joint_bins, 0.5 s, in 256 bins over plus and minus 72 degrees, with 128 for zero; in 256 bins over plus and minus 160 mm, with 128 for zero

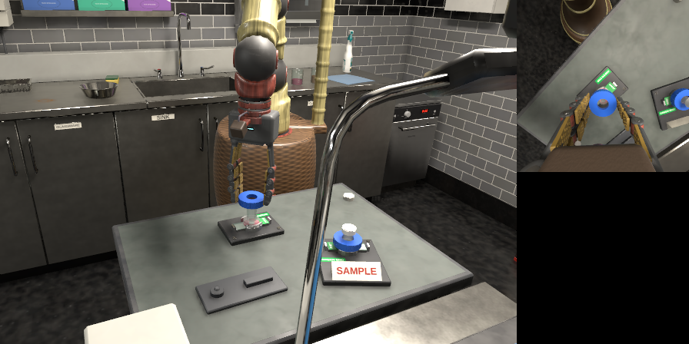R joints 7 9 36 82 0 53 -166, 611 -67 95, 0 -1 -100, 34 94 -1, 54. Torso joints 208. Base. Camera 1378 -98 486, -91 5 -41, 4 100 3

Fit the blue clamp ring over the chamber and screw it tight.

128 131 131 128 128 122 128 93 128 128 128 128
